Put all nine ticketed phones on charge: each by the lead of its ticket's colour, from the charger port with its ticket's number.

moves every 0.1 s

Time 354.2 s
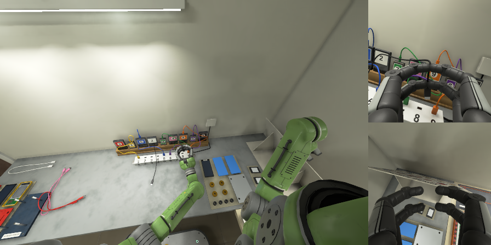C543 R633620334559577526541500409020t519482631i518518631m482518630r482482631e564625272 L498665366475488596595480522000t518506631i518494631m482489630r482504631e466645252

L496531520492513518500
L496527515494510513500
L497521510
L498516505498502502500
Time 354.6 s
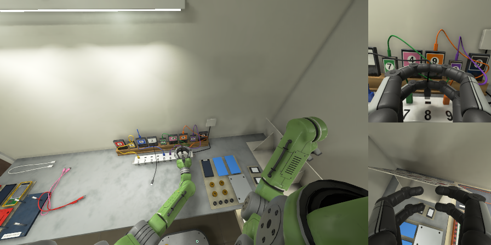C543 R633620334559577526541500409020t519482631i518518631m482518630r482482631e564625272 L497676372488492599599496512000t518506631i518494631m482489630r482504631e464645254

L500507502
L499503500
hold
L499499499
hold
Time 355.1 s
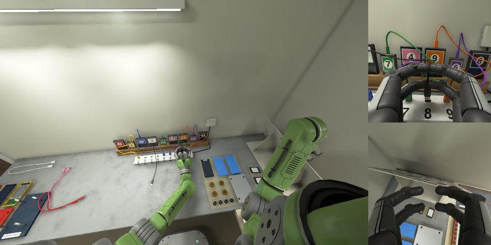C543 R633620334559577526541500409020t519482631i518518631m482518630r482482631e564625272 L497677373488493599599496512000t518506631i518494631m482489630r482504631e465645255

hold
hold
L499498500
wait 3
L500501499500500501500e501503501
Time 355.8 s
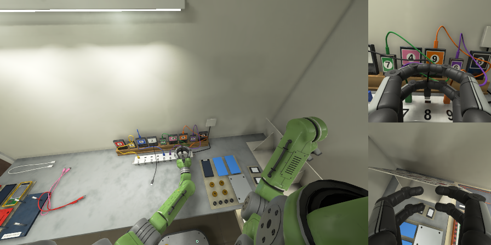C543 R633620334559577526541500409020t519482631i518518631m482518630r482482631e564625272 L497677373488493599599496512000t518506631i518494631m482489630r482504631e465645255

L501503500500499502500
L501504500500499503500
L501503500500499503500
L500505499
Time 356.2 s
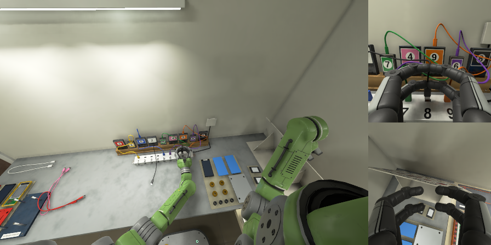C543 R633619334559577526541500409020t519482631i518518631m482518630r482482631e564625273 L497678373487492599599500513000t518506631i518494631m482489630r482504631e466645257

L499504499
L499504499
L499503499
L499505497
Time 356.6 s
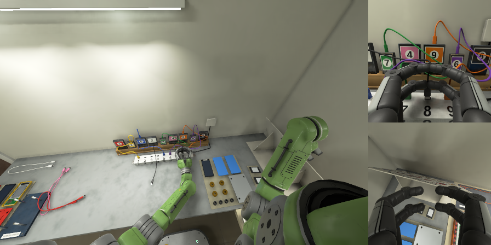C543 R633619334559577526541500409020t519482631i518518631m482518630r482482631e564625273 L498680374487492599599500513000t519506631i518494631m482489631r482504631e467644258

L498506495
L498508495
L498510495i500536463
L497511496
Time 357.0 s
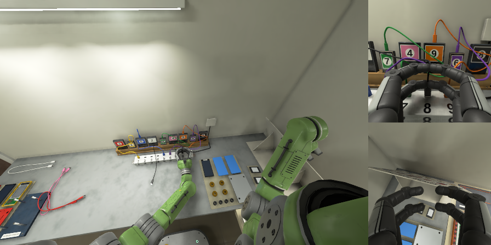C543 R633619334559577526541500409020t519482631i518518631m482518630r482482631e564625273 L498681373487491599599500513000t519506631i518494631m482489631r482504631e468644259

L497511496
L497510496m500535466
hold
hold
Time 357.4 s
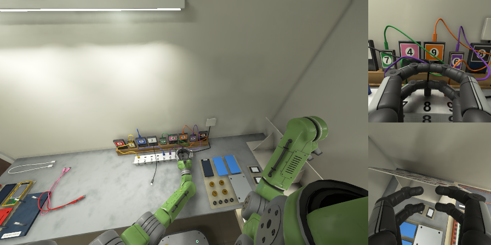C543 R633619334559577526541500409020t519482631i518518631m482518630r482482631e564625273 L498682374487490599599500513000t519506632i518494632m482490631r482504632e469644261

hold
L497507496
L498505497
L498502497r500465462
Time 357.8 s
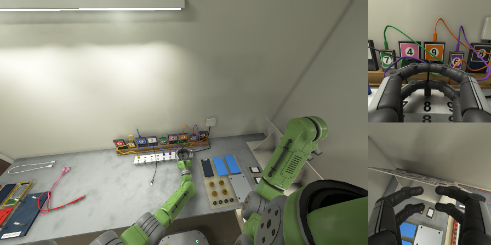C543 R633619334559577526541500409020t519482631i518518631m482518630r482482631e564625273 L498682373487491599599500513000t519506632i518494632m482490631r482504632e468644260

L499500497
L499498497
L499497497
hold
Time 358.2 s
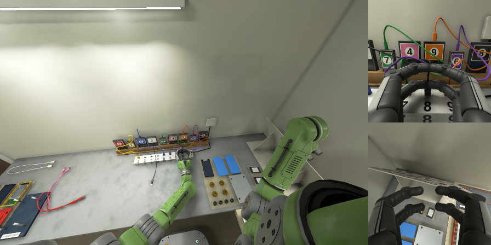C544 R633619334559577526541500409020t519482631i518518631m482518630r482482631e564625272 L498681372487492599599500513000t519506632i518494632m482490631r482504632e468644258

hold
R493498502503496500500t500501499i500498499m500498499r500502499 L499498497
R485497508506491501500t500504498i500494497m500494497r500506497 L499499497m500535466r500466463
R476496515510486502500t500502499i500498499m500498499r500502499 Lt500482483i500528474m500528476r500474474
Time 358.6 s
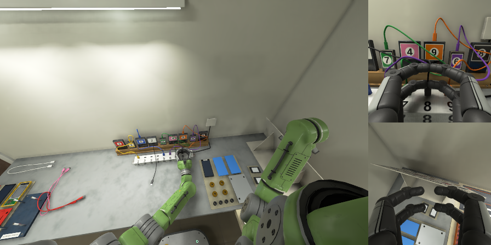C544 R630619336557576532546503411017t519483630i518516630m482516629r482484629e563625271 L497682372487492599599500513000t519506632i518494632m482490631r482504632e467644258

R469495522513481502500t500504499i500494498m500495498r500506498 L499499496t500491493i500514490m500517491r500488490
R463495527516478503500t500499502i500502502m500502502r500498502 L501498488t500505498i500495498m500499498r500507498
R459495531517476503500 L501495477t500513499i500487499m500491499r500515498
R457495533518475503500t500498501 L497489463500502497500t500514499i500485499m500489498r500516498
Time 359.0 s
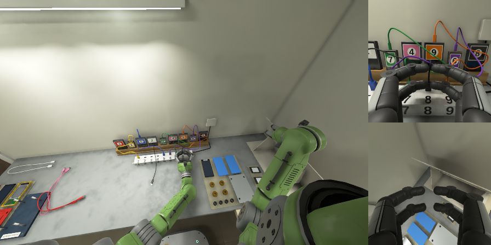C544 R614617350537567565572524434015t519484631i518516630m482515630r482485630e559629265 L498680367487492599599500513011t518514630i518488630m482487630r482513630e466645254

R456495533519475503500t500499500 L489482456502505494500t500508501i500490501m500492501r500510501
R454495532521476503500 L475473458503508490500t500501500i500497500r500503501
R451496532521477503500 L462465466503510488500
R449498531522478503500 L454460475503509487500m500501500r500499500
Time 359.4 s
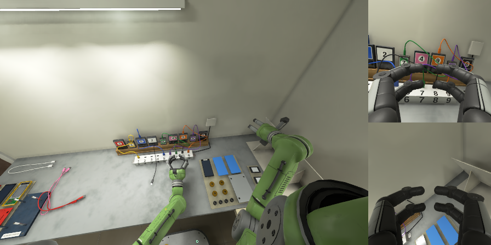C543 R594614364509546588586540470017t519484631i518516631m482516631r482484631e555635261 L488669352498491600599485501021t518518631i518481630m482481631r482519631e449648233

R447498529523479503500 L451459481502508487500
R444499525524480503500 L450458487501506488500
R441499521525482503500 L448458491500504490500
R439500516525485504500 L448458495499502491500
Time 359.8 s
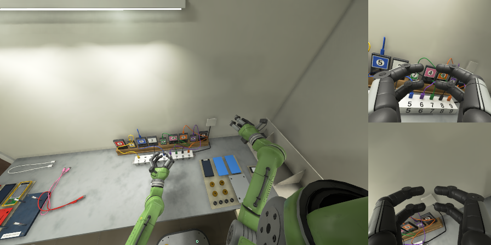C543 R573613374486519597588547504017t519484631i518516631m482516631r482484631e550641255 L470654347504491600596471494021t518518631i518482630m482482631r482518631e443644214

R439499511524488504500 L448460497498501492500
R440499507521492504500 L449464500498501493500
R441499504518494504500 L451467500498501495500
R440499501515496504500 L450467500497500496500
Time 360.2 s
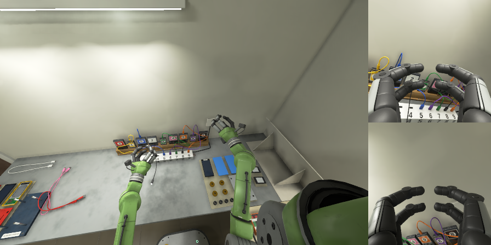C543 R548612377474489596584547528017t519484631i518516631m482516631r482484631e547645247 L449639347505494600592462493021t518518631i518482630m482482631r482518631e453645208

R437498499513498504500 L447467498495500496500
R436498496510500503500 L445469494492498497500e517503525
R437497493508501503500 L445471490490497497500
R445497492505501503500 L451478488490495498500
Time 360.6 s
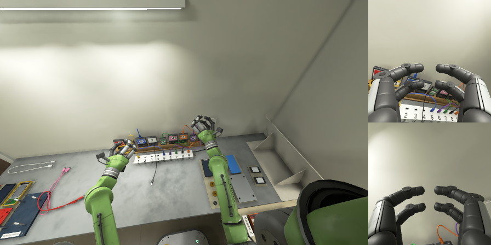C543 R520611375475473593581546536017t519484631i518516631m482516631r482484631e549645243 L424625344503505600590456500021t518518631i518482630m482482631r482518631e460646217

R457496492503501502500 L462485488491495498500
R466496492501502502500 L470489488491495498500
R469496492501502502500 L473490488491495499500
R462497490499503501500 L468490484489492499500
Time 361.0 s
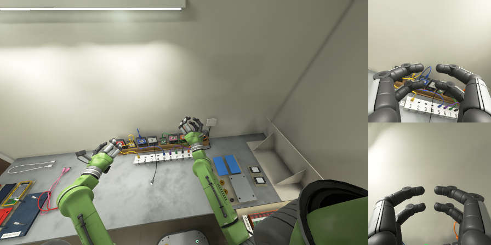C543 R505610373478471593581548534017t519484631i518516631m482516631r482484631e551633244 L411621340496518598588455512021t518518631i518482630m482482631r482518631e458645225

R450498488495504501500 L457490478484488498500
R441501484489506499500e492471518 L450491470481484497500e489497515
R439506481482506497500e494487512 L449493464480481497500e478493523
R443512480476505495500 L451495461479478498500
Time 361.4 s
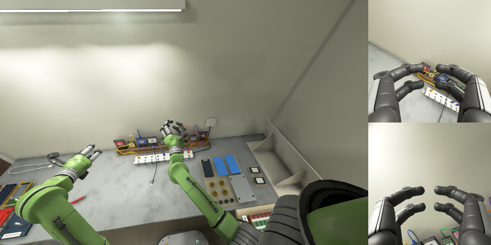C543 R482613366485489598584551518017t519484631i518516631m482516631r482484631e548624250 L391619326476542587580458542021t518518631i518482630m482482631r482518631e452643233

R448518480472503493500 L454497460479476498500
R457522480470501492500e473491517 L457498459481475498500
R465527480470499492500e473504515 L460499459482475499500
R471532480470498492500e473503515 L461500460482474499500e489494509
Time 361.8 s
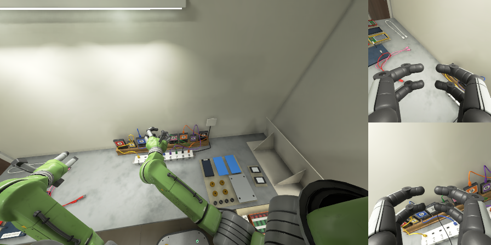C543 R465624358488530595589545497017t519484631i518516631m482516631r482484631e537620257 L373619309451563560558472576021t518518631i518482630m482482631r482518631e444639240

R476534481470497491500 L461499463483474499500
R479538482470496491500e475494515 L460500465483474498500
R482539483470495492500 L459500468483474498500
R485542483470495493500 L461500473485476499500
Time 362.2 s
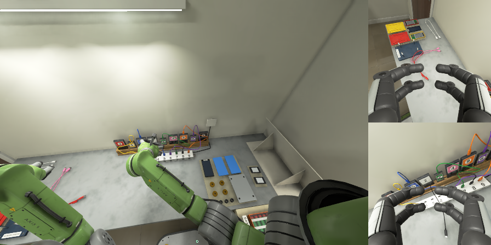C543 R456642350490567573595529486017t519484631i518516631m482516631r482484631e527618263 L355620294438575524526491596021t518518631i518482630m482482631r482518631e435633247

R488544483470494493500 L465499479488480499500
R490546482470494493500 L472499485492487500500
R493547482471494493500 L479500489496494500500
R495548482471493493500 L487500494
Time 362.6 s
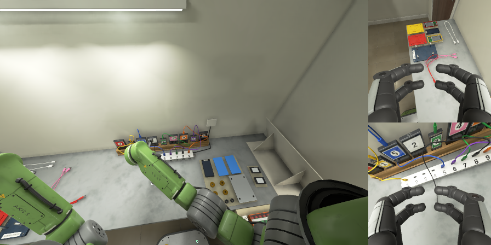C543 R452662341494592539598513485017t519484631i518516631m482516631r482484631e519614271 L344621287437577506510500600021t518518631i518482630m482482631r482518631e427628252

R497549482471493494500 L495499497
R499545483473494495500 L500499499
R501538485477495496500
R502530490484496498500
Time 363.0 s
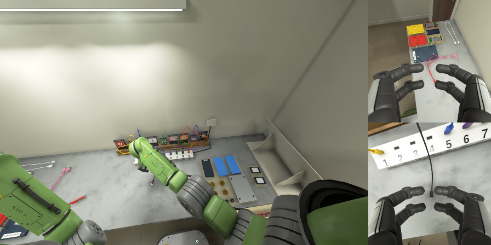C543 R451679335499600507600501491017t519484631i518516631m482516631r482484631e511611281 L343621287436577506510500600021t518518631i518482630m482482631r482518631e426628252

R502524495
R502515498
R502506498
hold
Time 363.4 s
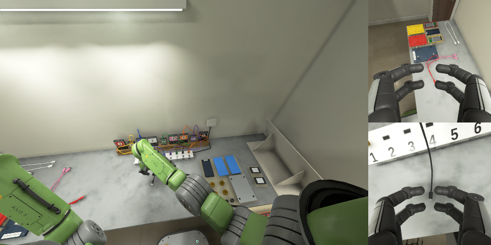C543 R451686333500600500600500492017t519484631i518516631m482516631r482484631e510613283 L343621286436577506510500599021t518518631i518482630m482482631r482518631e426628252

R501500499500500500500
L501499500
hold
hold
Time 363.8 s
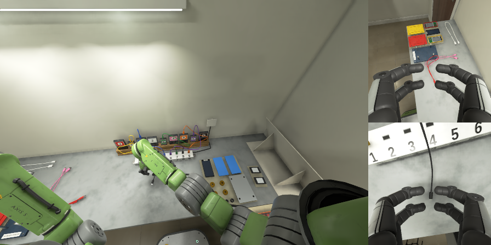C543 R451686333500600500600500493017t519484631i518516631m482516631r482484631e510613283 L343621287436577506510500599021t518518631i518482630m482482631r482518631e426628252

R502499499
R504499499 L503499499
hold
R503499499
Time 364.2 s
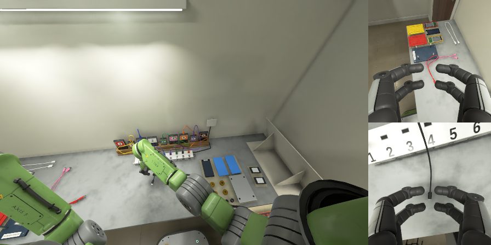C543 R452686333500600500600500492017t519484631i518516631m482516631r482484631e510613283 L343621287436577506510500599021t518518631i518482630m482482631r482518631e427628252

hold
hold
hold
R502507499500502500500
R503514498500503500500
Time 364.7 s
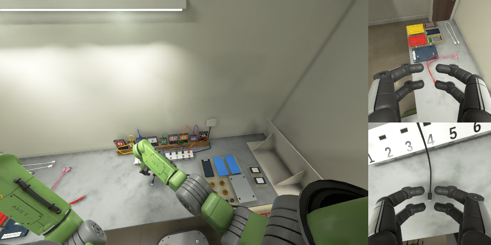C543 R452688333500600500600500491017t519484631i518516631m482516631r482484631e510613283 L343621287436577506510500599021t518518631i518482630m482482631r482518631e427628252

R503520498500504500500
R502521498500505501500
R502520498500505500500 L502499499
R502517498500504500500
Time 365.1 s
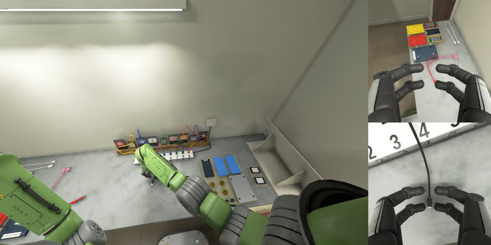C543 R453696333501600500599499484017t519484631i518516631m482516631r482484631e510617283 L343621287436577506510500599021t518518631i518482630m482482631r482518631e427628252

R501515499
R502514499
R502512499
R501509499
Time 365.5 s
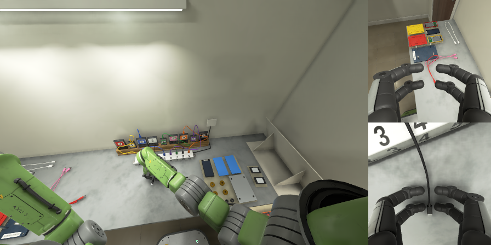C543 R453702333500600500599499483017t519484631i518516631m482516631r482484631e509619284 L344621287436577506510500599021t518518631i518482630m482482631r482518631e427628252

R501506499
R501504499
hold
Rm500501500
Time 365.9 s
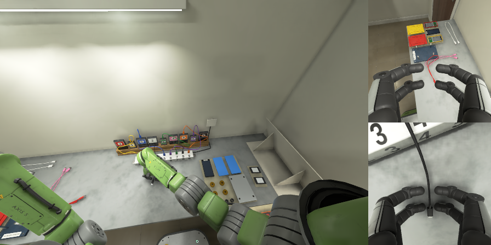C543 R452703333500600500599500483017t519484630i518516630m482516630r482484630e509619285 L343621287436577506510500599021t518518631i518482630m482482631r482518631e426628252

Rt500503500i500497500m500498500r500502500
Rt500505500i500495500m500495500r500505500
hold
Rt500503501i500496501m500496501r500504501
Rt500503501i500496501m500496501r500504501
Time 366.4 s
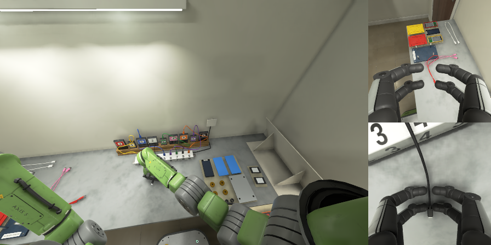C543 R452703333500600500599500483007t519489630i518512630m482511630r482489630e509619284 L343621287436577506510500599021t518518631i518482630m482482631r482518631e427628252

Ri500496500m500496500r500504500
Rt500504500i500495500m500495500r500505500
Rt500504500i500495500m500495500r500505500
Rt500504500i500495500m500501500r500499500
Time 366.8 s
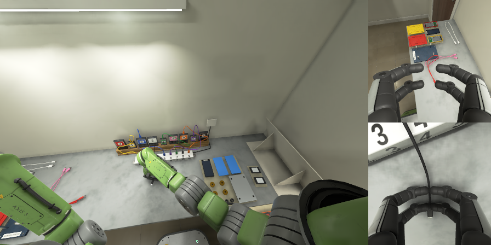C543 R452703333500600500599500483000t519492631i518508631m482508631r482492631e509619285 L343621287436577506510500599021t518518631i518482630m482482631r482518631e427628252

Rt500505500i500494500m500501500r500499500
Rt500504497i500493496m500493496r500507496
hold
hold
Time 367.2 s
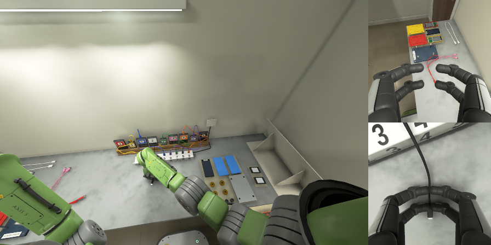C543 R452703333500600500599500483000t519493631i518507631m482508630r482492630e509619285 L343621287436577506510500599021t518518631i518482630m482482631r482518631e427628252

Ri500493496m500493497r500507497
Ri500494497m500494497
Rm500493497
Rt500504497i500493496r500508496
Rt500505497i500492495m500492496r500509496
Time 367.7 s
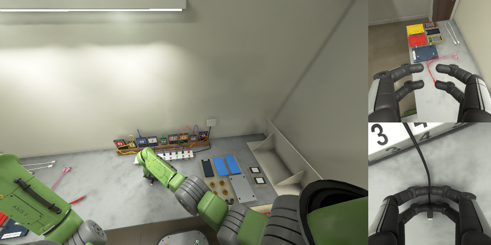C543 R452703333500600500599500483000t519493631i518507631m482508630r482492630e509619285 L343621287436577506510500599021t518518631i518482630m482482631r482518631e427628252

R502500498i500491494m500491495r500510495
R502496498t500506497m500490495
R502489499t500507496i500490494m500489494r500511494
R501482499i500489493m500488493r500512493
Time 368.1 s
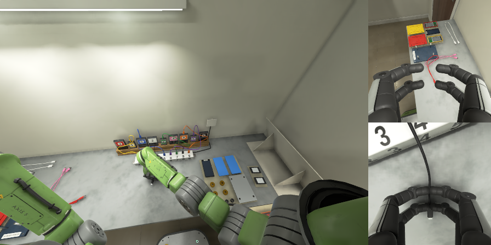C543 R453700333500600500599500484000t519494630i518507630m482508631r482493631e509619284 L344621287436577506510500599021t518518631i518482630m482482631r482518631e427628251

R501477499t500507495i500488493
R503473498501500500500i500488492m500487492r500513492
R508462497507500502500t500508495i500487492m500486491r500514491
R515453495514499504500m500485491r500515491
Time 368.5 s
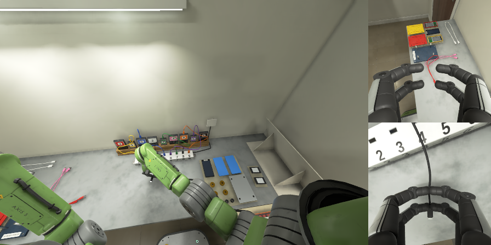C543 R455687332498600506599503484000t519494630i518506630m482508631r482493631e513617280 L344621287436577506510500599021t518518631i518482630m482482631r482518631e427628251

R524446493521499505500t500509494i500486491m500484490r500516490
R532444492525499505500i500485490r500516489
R538445494528499505500t500510493m500483488r500517488
R540447499529499504500i500484489m500482488r500518488e549511459
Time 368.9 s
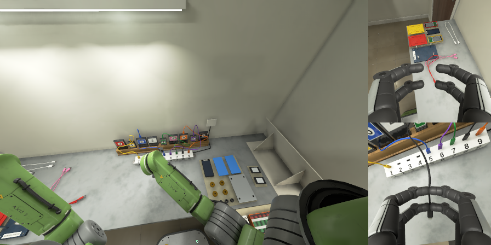C543 R467665332489591541598516489000t519494630i518506630m482508631r482493631e532620263 L343620287436577506510500599021t518518631i518482630m482482631r482518631e426628252

R541449505529499503500t500511492i500483488m500481487r500519487
R542453511529499502500i500482488
R543458518531499501500i500482487m500480486r500520486
R544467525532500499500t500512491i500481486m500479485r500521485
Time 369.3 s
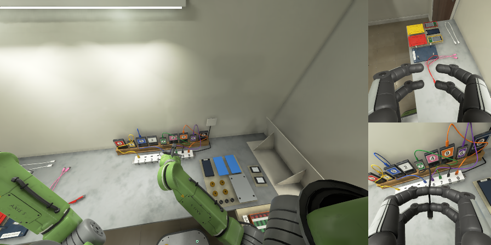C543 R484644338485566574597523499000t519494630i518505630m482508631r482493631e551622248 L343619287436577506510500599021t518518631i518482630m482482631r482518631e426627252

R545478534532501498500
R545488541531502497500t500513490i500480485m500478484r500522484
R545496546530502496500m500477483r500523483
R544500548528502495500t500514490i500479484
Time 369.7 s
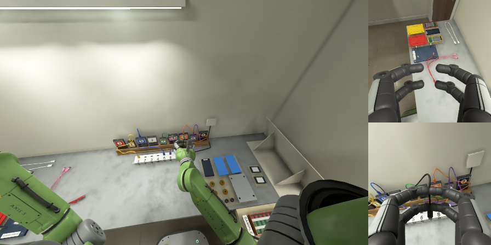C543 R501639357489531594598518505000t519495630i518505630m482508631r482493631e558628240 L343619287436577506510500599021t518518631i518482630m482482631r482518631e425628253

R544503548526502495500m500476482r500524482
R545503547523501495500t500515489i500478483m500475481r500525481
R547505546520500495500i500477482m500475480r500525480
R546505544518500495500t500515488i500476481m500474479r500526479
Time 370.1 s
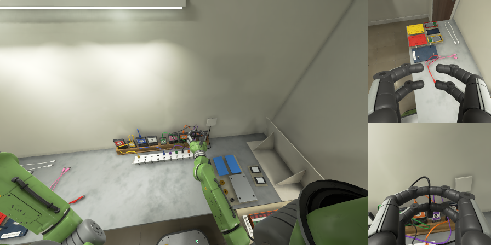C543 R520639376491502600599509508000t519495630i518505630m482508631r482493631e552636240 L343619287436577506510500599021t518518631i518482630m482482631r482518631e426628252

R536505534513500496500t499516488
R524504524507499498500t499516487i500475480m500473478r500527478
R517504517504499499500i500475479r500528477
R515503515504499498500t500517487i500474479m500472477
